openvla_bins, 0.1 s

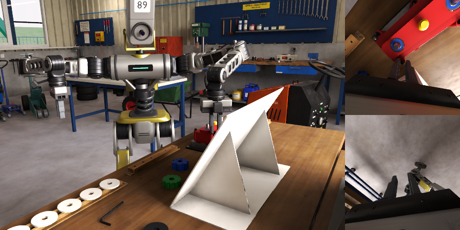R -458 -2 1171, 2 97 24, -53 -19 82, 28. L 164 56 1089, 2 97 25, 100 -4 6, 15. Base. Camera 412, -2 -97 -25

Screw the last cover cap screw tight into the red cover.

128 128 128 128 128 128 64 128 128 128 127 87 118 35 128 128 128
